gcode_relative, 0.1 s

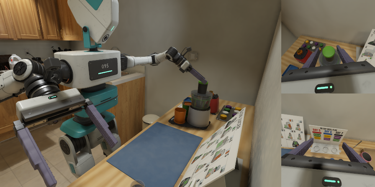R 518 -422 303, 82 -7 -57, -9 -100 0, 128. L 567 413 303, 75 27 -60, 35 -94 1, 74. Base. Camera 750 -573 531, -52 79 -33, 83 55 1

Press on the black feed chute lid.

T2 G91 G1 X-8.2 Y-2.9 Z12.4
